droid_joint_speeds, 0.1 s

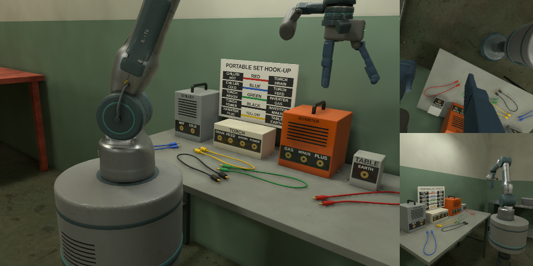R joints 66 15 87 0 79 -66, 241 -475 1301, 0 0 -100, 0 100 0, 90. Torso joints 276. Base. Camera -614 -575 1405, 84 45 -29, 48 -88 2

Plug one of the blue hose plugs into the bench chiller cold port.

[0.03, -0.02, 0.02, 0.01, 0.00, -0.03, 0.00, 0.000, 0.150, 0.006, 0.00]
